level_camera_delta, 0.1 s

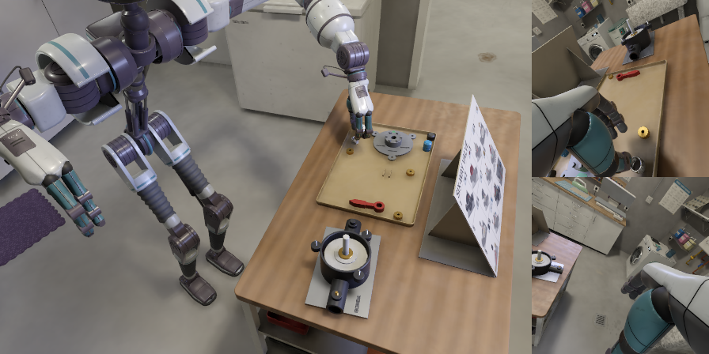R -409 501 491, 0 100 0, 77 0 -64, 119, tips 21 -14 152, 30 130 154, 6 130 155. L 212 917 1139, -1 100 -1, -24 1 97, 33, tips 21 -31 153, 34 -85 154, 9 -84 154. Base. Camera 1795, -8 69 72, 99 12 0

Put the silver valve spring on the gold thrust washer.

R500500500500500500500 L505506522501499499501t500500500i500500500m500500500 B500500500
